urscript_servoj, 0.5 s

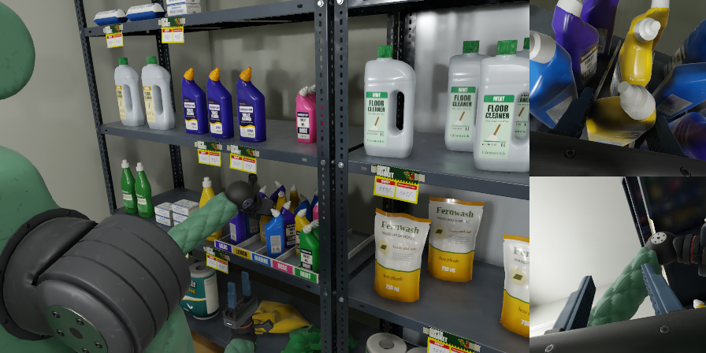R joints 15 -7 -15 68 -2 96 -115, 722 -25 -2, 0 0 100, 99 -14 0, 55. L joints 43 7 -35 86 3 -71 32, 1005 -3 94, 80 -8 -59, -10 -100 0, 55. Torso joints 694. Base. Camera -236 -583 642, 86 41 -29, 41 -91 -6
servoj([0.2638, -0.1184, -0.2663, 1.1851, -0.0435, 1.6783, -2.0064]) # right
rq_move(127) # right
servoj([0.7576, 0.1247, -0.6151, 1.5094, 0.0563, -1.2374, 0.5508]) # left
rq_move(128) # left
set_torso([0.694])
set_base([0.000, 0.000, 0.0000])

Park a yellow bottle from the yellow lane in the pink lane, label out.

servoj([0.2691, -0.1036, -0.2892, 1.1857, -0.0238, 1.6792, -1.9275]) # right
servoj([0.6957, 0.1785, -0.6159, 1.7350, 0.0596, -1.3802, 0.5710]) # left
rq_move(150) # left
